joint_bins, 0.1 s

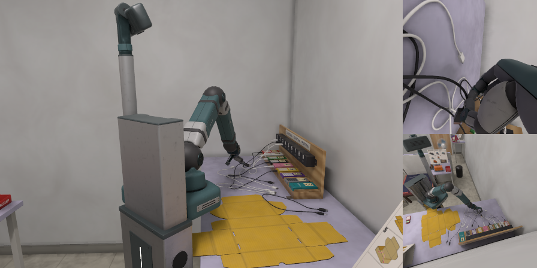R joints -22 48 98 -22 -60, 703 236 66, 65 -30 -70, 41 91 0, 0, tips 18 44 107, 19 54 108, 6 44 64. Torso joints 590. Base. Camera -574 -739 580, 68 71 -20, 72 -70 -3

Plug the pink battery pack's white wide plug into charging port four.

133 128 127 130 128 0 128 128 128 128 128 128 128 128 128 128 128 128 128
